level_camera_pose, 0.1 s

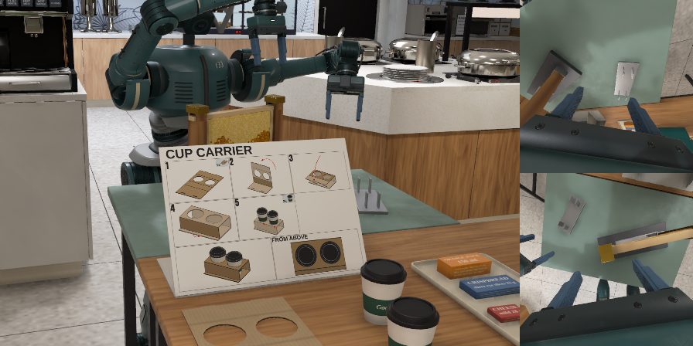R 35 179 1798, 14 98 -15, -71 -1 -70, 90. L 262 348 1891, -8 90 -42, 98 0 -19, 80. Base. Camera 572, 1 27 96, 100 -3 0
R509545700514598485429499430090 L566587723492590458598500481080 B500500500

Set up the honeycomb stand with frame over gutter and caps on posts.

R508542700514598485429499430090
